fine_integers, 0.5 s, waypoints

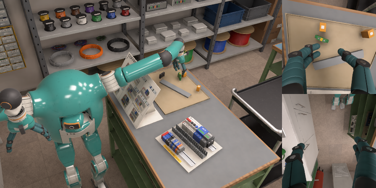R 377 -225 385, 0 0 -100, 0 100 0, 126, tips 0 -75 146, 12 74 147, -12 74 147. L -64 806 105, 3 17 -98, 100 9 5, 46, tips 0 32 145, 12 -31 147, -12 -31 146. Base. Camera 1123 -130 1215, -66 35 -67, 45 89 2
37717,-22500,38530,6,31407,31,12610,0,-7489,14558,1152,7364,14674,-1151,7364,14674,-6441,80580,10504,-20496,-22412,-2291,4613,0,3213,14532,1152,-3121,14705,-1152,-3100,14650,0,0,0

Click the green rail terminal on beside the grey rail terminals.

37728,-22507,38532,7,31404,15,12610,0,-7487,14560,1151,7360,14675,-1152,7360,14675,-9182,82244,8507,-21547,-21301,-2667,4585,0,3223,14602,1152,-3184,14704,-1152,-3122,14650,-7,-4,0
